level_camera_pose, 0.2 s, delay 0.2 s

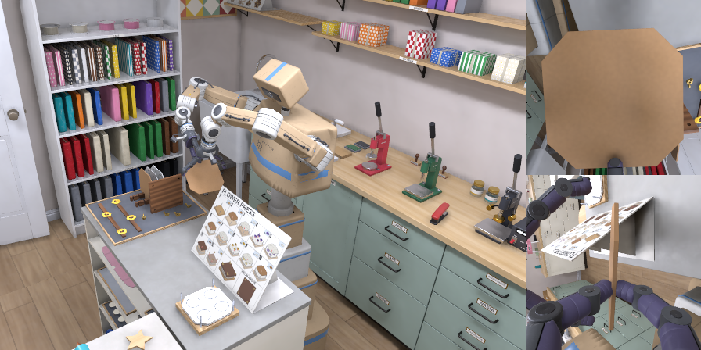R -226 881 1720, 39 57 -72, -27 82 51, 0, tips 0 -8 145, 0 7 146. L -195 893 1658, -14 95 27, -89 0 -46, 126, tips 0 92 134, 0 -89 137. Base. Camera 2031, 3 48 88, 100 -5 0
R443720680539557428473582551000t500500500i500500500 L451723665486595527411500454126t500500500i500500500 B500500500

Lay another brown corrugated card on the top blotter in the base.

Rt500515492i500480490 L450732667484593533411501454126t500500501i500497498
